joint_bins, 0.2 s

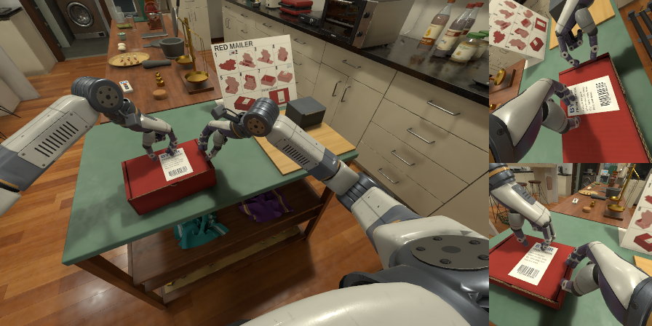R joints 40 36 -32 111 52 -71 51, 575 -106 875, 1 54 -84, 100 7 5, 31, tips 16 24 125, 24 70 125, 6 70 125, -10 40 66, -21 39 60. L joints 78 19 -68 74 81 -77 -15, 616 19 878, -7 15 -99, -40 90 17, 33, tips 15 -23 125, 24 -73 126, 6 -70 125, -10 -40 66, -22 -39 59. Torso joints 575. Base. Camera 120 -32 1287, 64 -28 -72, -40 -91 0

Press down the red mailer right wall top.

128 128 128 128 128 128 128 85 128 128 128 128 128 128 128 128 128 128 128 128 128 128 128 125 139 130 145 128 126 134 88 128 128 128 127 129 128 128 128 128 128 128 128 128 128 128 128 128 128 128
